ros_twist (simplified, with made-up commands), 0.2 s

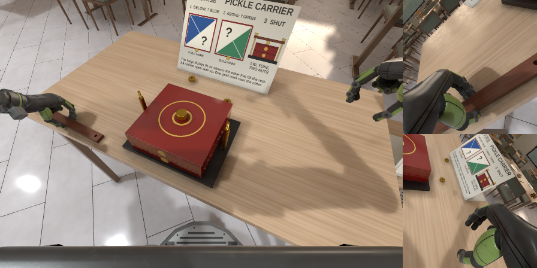R 369 -366 218, 0 -1 -100, 93 38 0, 47, tips 15 16 124, 24 78 125, 6 78 125, -10 40 66, -21 39 59. L 492 478 15, 0 0 -100, -89 45 0, 24, tips 15 -26 124, 24 -65 125, 6 -65 125, -10 -41 57, -21 -41 52. Base. Head 0 55. Camera 93 1 503, 57 0 -82, 0 -100 0

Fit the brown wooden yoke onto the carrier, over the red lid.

right_twist: {linear: {x: 0.000, y: 0.000, z: 0.000}, angular: {x: 0.00, y: 0.00, z: 0.00}}
right_gripper: {position: 0.047}
right_thumb: {thumb_x: 0.000, thumb_y: 0.000, thumb_z: 0.000}
right_index: {index_x: 0.000, index_y: 0.000, index_z: 0.000}
right_middle: {middle_x: 0.000, middle_y: 0.000, middle_z: 0.000}
right_ring: {ring_x: 0.000, ring_y: 0.000, ring_z: 0.000}
right_little: {little_x: 0.000, little_y: 0.000, little_z: 0.000}
left_twist: {linear: {x: -0.002, y: -0.002, z: 0.046}, angular: {x: 0.00, y: 0.00, z: 0.00}}
left_gripper: {position: 0.010}
left_thumb: {thumb_x: 0.000, thumb_y: 0.000, thumb_z: 0.000}
left_index: {index_x: 0.000, index_y: 0.000, index_z: 0.000}
left_middle: {middle_x: 0.000, middle_y: 0.000, middle_z: 0.000}
left_ring: {ring_x: -0.005, ring_y: -0.004, ring_z: -0.001}
left_little: {little_x: -0.001, little_y: -0.005, little_z: -0.009}
cmd_vel: {linear: {x: 0.000, y: 0.000}, angular: {z: 0.00}}
head: {pan: 0.00, tilt: 0.00}
